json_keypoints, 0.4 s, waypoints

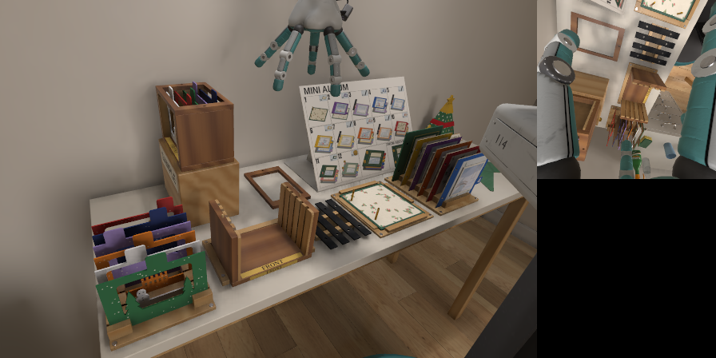R 445 -267 339, 0 0 -100, 0 100 0, 158, tips 0 -90 147, 112 -37 130, 53 73 147, -53 73 147, -112 -37 130. Camera 422 385 486, 12 -85 -52, -98 -17 5
{"arm": {"points": [445.4, -266.9, 459.4, 445.1, -356.0, 339.4, 445.1, -177.9, 339.4], "thumb": [0.0, -90.0, 146.7], "index": [112.4, -36.6, 129.6], "middle": [52.8, 72.7, 146.7], "ring": [-52.8, 72.7, 146.7], "little": [-112.4, -36.6, 129.6]}}

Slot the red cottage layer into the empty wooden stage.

{"arm": {"points": [467.8, -246.7, 458.9, 453.5, -329.8, 338.9, 481.3, -163.3, 339.0], "thumb": [0.0, -80.9, 146.7], "index": [112.7, -36.8, 129.4], "middle": [47.6, 65.4, 146.7], "ring": [-47.6, 65.4, 146.7], "little": [-112.7, -36.8, 129.4]}}
